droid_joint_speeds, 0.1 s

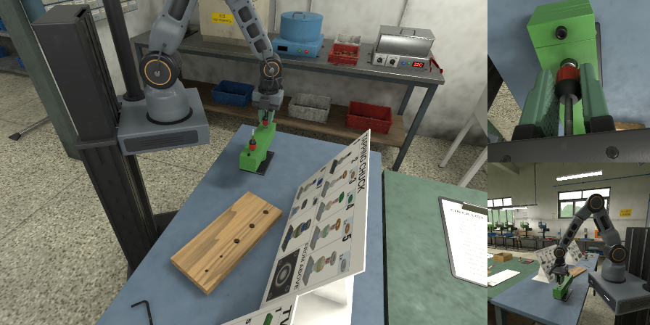R joints 13 21 130 0 29 -68, 388 -76 145, -1 0 -100, 82 -57 -1, 22. Torso joints 587. Base. Camera 80 -898 645, 21 75 -63, 97 -26 1

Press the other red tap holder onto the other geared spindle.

[0.00, 0.06, 0.00, 0.00, -0.06, 0.00, 0.99, 0.000, 0.000, 0.000, 0.00]
